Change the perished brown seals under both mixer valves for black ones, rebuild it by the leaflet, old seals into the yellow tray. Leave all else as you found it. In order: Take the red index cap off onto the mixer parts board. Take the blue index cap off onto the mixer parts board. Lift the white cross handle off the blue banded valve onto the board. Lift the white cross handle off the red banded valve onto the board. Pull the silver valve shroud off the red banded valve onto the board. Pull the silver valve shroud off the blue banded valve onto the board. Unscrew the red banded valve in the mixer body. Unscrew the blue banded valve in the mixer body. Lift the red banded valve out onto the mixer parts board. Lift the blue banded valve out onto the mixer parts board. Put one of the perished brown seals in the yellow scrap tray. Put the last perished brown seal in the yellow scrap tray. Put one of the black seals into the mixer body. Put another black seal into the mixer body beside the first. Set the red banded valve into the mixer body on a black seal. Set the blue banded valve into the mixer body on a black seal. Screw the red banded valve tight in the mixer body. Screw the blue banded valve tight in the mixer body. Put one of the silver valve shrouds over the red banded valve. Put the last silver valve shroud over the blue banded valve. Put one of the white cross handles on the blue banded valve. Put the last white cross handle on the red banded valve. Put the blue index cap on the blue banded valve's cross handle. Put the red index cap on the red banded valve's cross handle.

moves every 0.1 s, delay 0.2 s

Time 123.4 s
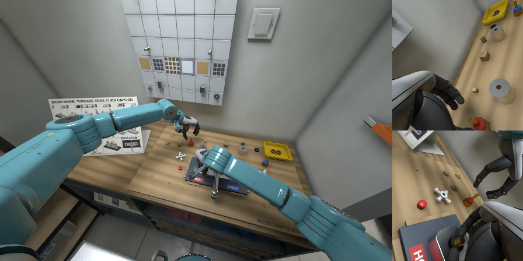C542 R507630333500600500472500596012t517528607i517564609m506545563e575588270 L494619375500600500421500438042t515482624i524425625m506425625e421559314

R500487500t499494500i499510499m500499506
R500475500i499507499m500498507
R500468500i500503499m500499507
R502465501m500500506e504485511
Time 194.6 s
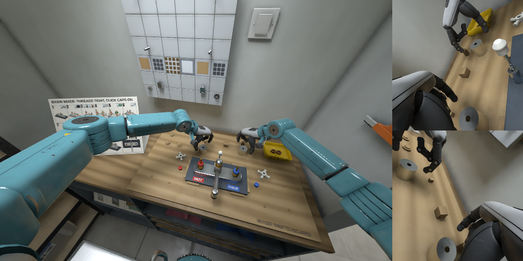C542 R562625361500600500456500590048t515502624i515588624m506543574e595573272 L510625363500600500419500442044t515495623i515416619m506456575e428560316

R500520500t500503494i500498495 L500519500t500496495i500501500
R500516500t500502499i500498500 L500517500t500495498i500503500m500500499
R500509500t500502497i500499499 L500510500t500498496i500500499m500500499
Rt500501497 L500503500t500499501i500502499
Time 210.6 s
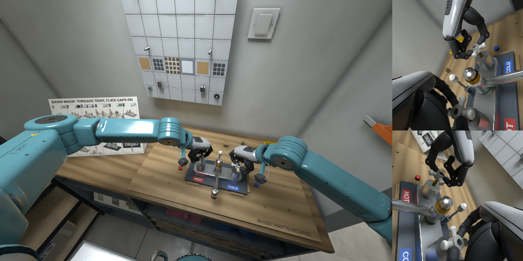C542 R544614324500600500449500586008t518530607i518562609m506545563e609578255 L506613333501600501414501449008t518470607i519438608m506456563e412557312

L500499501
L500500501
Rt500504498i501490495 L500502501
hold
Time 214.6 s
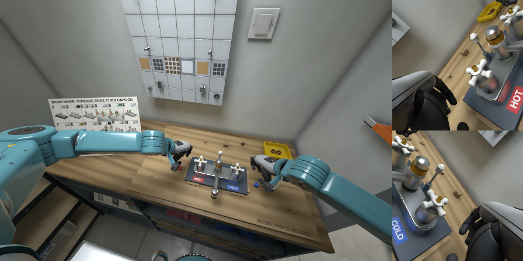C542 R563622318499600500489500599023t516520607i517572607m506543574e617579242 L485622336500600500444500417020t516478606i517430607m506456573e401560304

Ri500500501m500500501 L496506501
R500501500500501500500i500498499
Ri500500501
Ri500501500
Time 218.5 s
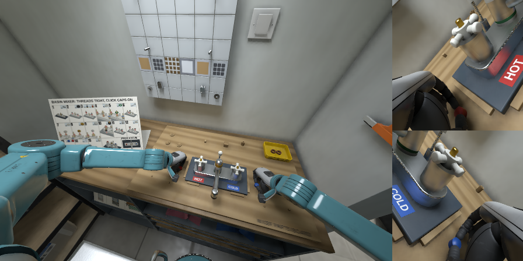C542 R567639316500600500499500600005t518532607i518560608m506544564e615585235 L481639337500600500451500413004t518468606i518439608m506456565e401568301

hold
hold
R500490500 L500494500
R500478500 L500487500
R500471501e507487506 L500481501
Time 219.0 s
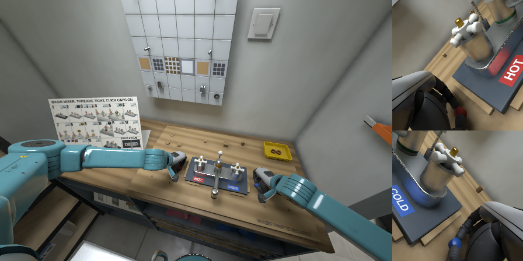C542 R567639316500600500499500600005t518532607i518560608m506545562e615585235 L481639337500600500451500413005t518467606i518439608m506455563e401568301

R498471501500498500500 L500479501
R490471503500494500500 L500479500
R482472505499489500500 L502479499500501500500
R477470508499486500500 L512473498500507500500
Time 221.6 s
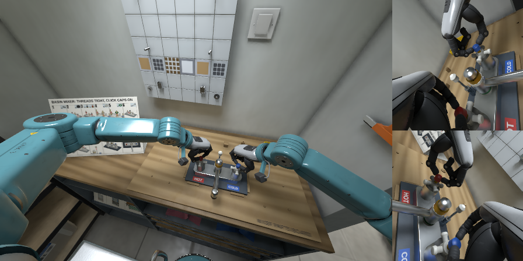C542 R543613324500600500449500586005t518532607i518560608m506545562e610577256 L506613333500600500414500449005t518468606i518440608m506455563e412556312

R500503500 L500503500
R500502500 L500502500
hold
hold
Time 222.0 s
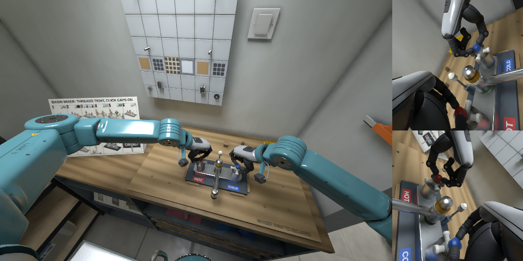C542 R543614324500600500449500586005t518532607i518560608m506545562e609577255 L506614333500600500414501449005t518467606i518440608m506455563e413557312

hold
Rt501510495i503488492m500500501 Lt501490495i503512493
R500501500t502516491i504482488 Lt502484491i504517489
R500503500t502517491 L500502500i503518489
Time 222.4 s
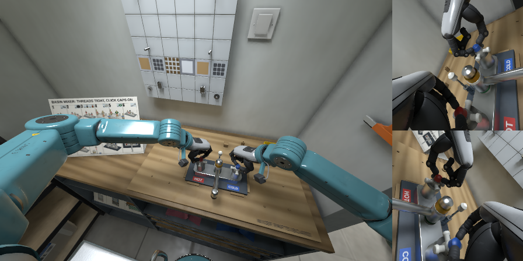C542 R543614324500600500449500586005t518532607i518560608m506545562e609577255 L506614333500600500414500449005t518467606i518440608m506455563e413557312

R500505500t502518490i502481487 L500505500t502483491i503519489
R500506500 L500507500
R500508500m500500499 L500508500
R500509500 L499508500
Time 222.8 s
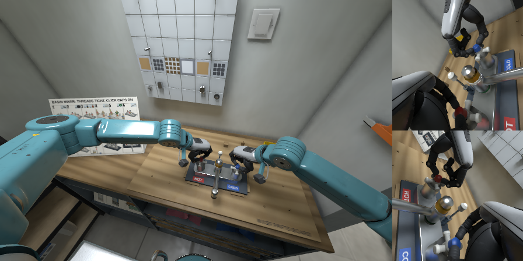C542 R544615325500600500449500586005t518532607i519560608m506545563e609578256 L506615334501600501414501449005t517467606i518440608m506455563e413557312

R500507500
R500505500 L499505500
R500502500 L499503500
R500500500 L499500500
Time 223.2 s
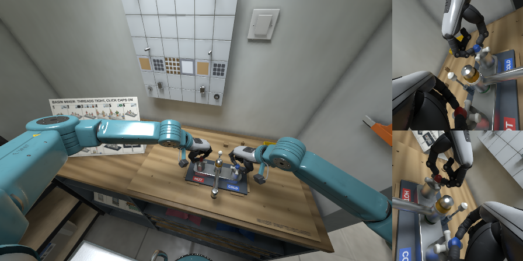C542 R544615325500600501449499586005t518532606i519560608m506545562e609578256 L506615334501600501414501449005t517467606i518440608m506455563e413557312

R500497500 L499498500
L499498500
L499498500
hold
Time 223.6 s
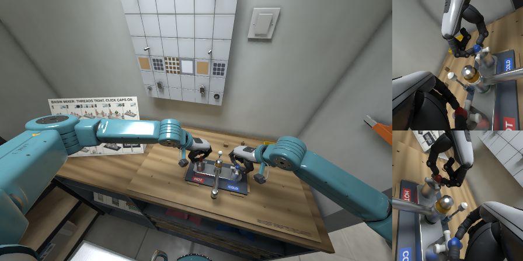C542 R543615324500600500449500586005t518532607i519559608m506545562e609578255 L506615333500600500414500449005t517467606i518440609m506455563e413557311

Li504519486
Rt502514493i502485491 Lt502487493i503515490
Rt500505498i500495497 Lt501495498i501505497
Rt500499500i500501500 L500498499500500500500t499501500i499500500
L500499499t499502500i498499500
Rt500498500i500503500 Lt500503500i499498500
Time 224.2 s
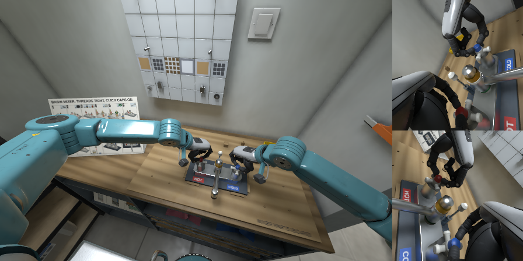C542 R543615324500600500449500586005t517532607i519559609m506545562e609578255 L506615333500600500414500449004t518467607i520440609m506455563e413557311

Rt500497500i500503500 Lt500503500i499497500
R499500500t500494501i500507500m500500502 L500499500t500506500i499493499m500500502
R500494500t499492501i499509500m500499506 L500493500t499508500i498489499m500501506
R500486500t499494500i498508499m500498507 L500486500t500506501i499492499m500500506
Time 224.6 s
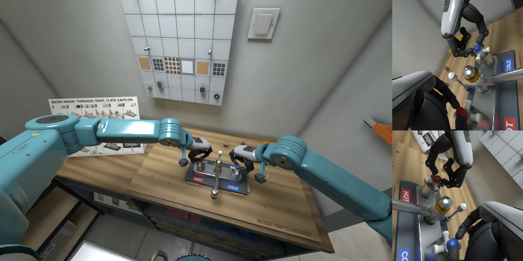C542 R544614324500600500449500586008t517530607i519562609m506545562e609577255 L506614333500600500414500449008t517470607i518438609m506455563e413557312

R500481500t499497498m500499507 L500481500t500503500i500497499m500500506
R502479498t500500498i499501499m500500506 L497479500500498500500t500502500i500499500m500500506
R515479492500507500500t500495499i499506500 L483479501500492500500t498507500i499494500
R530480486500514500500t500497500i500503500m500500503e521487483 L468480502500486500500t500503500i500498500e474486489
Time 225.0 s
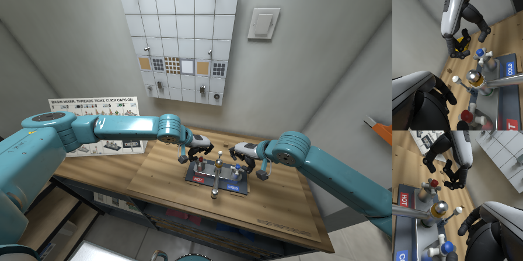C542 R544609324500600500449500586019t517523607i517570608m506543569e610575257 L506609333500600500414500449019t517477607i517429608m506456569e412554312

R537480483500517500500t499493502i499508501 L460480502500483500500t499507501i499494500
R538480483500518500500t500498500i500502500m500500501 L459480502500483500500t501502500i500499500
R533484485499516500500t499494504i499506504 L465483502499485500500t499507505i499493505
R525488488499512500500t499491511i499510512 L473488501499489501500t499509511i499489513
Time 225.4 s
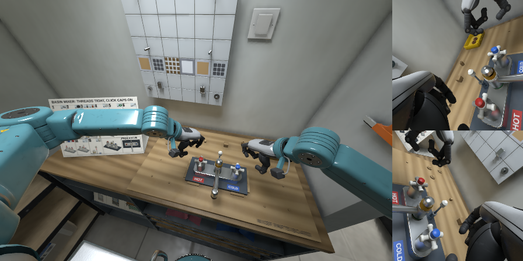C542 R554600319500600501463499593025t516519607i517575608m506543574e617570251 L494600334500600501425501434025t516481607i516425608m506456574e403549308

R514493494t500487516i499509515 L485493501500494501500t499512515i499492514
R505498498500502499500t499490512
Ri500503505 Li500497504
hold
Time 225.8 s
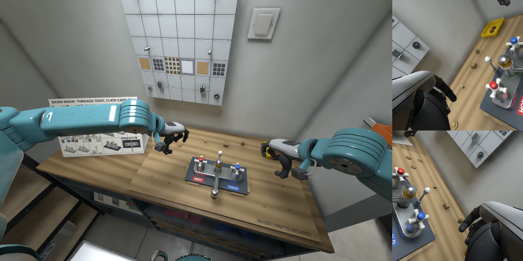C542 R564595314500600500480500598037t516511614i515584616m506543574e623567244 L483595335500600500436500423038t515489615i515415617m506456574e394546303

hold
hold
hold
hold
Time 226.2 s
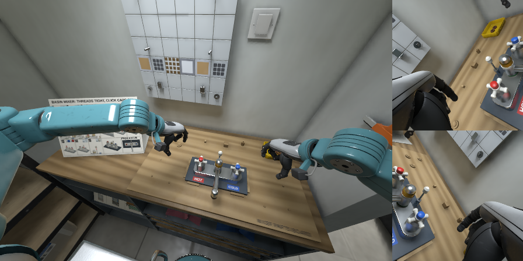C542 R565595314500600500481500598047t515504623i515589624m506543574e623567244 L482595335500600500437500423047t515495623i515410624m506456574e394546303

hold
hold
hold
hold
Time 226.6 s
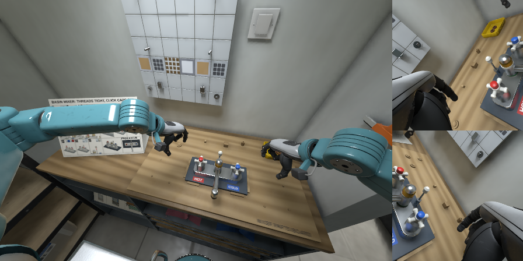C542 R565595314500600500481500598047t515504623i515589624m506543574e623567244 L482595335500600500437500423047t515496623i515410624m506456574e394546303

hold
hold
hold
hold
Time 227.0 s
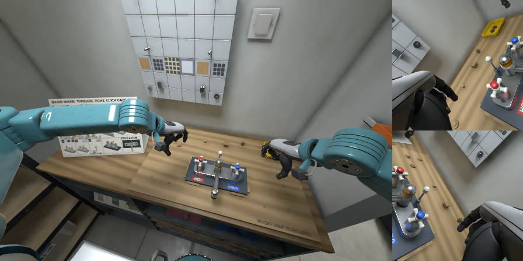C542 R565595314500600500481500598047t515504623i515589624m506543574e623567244 L482595335500600500437500423047t515496623i515410624m506456574e394546303

done
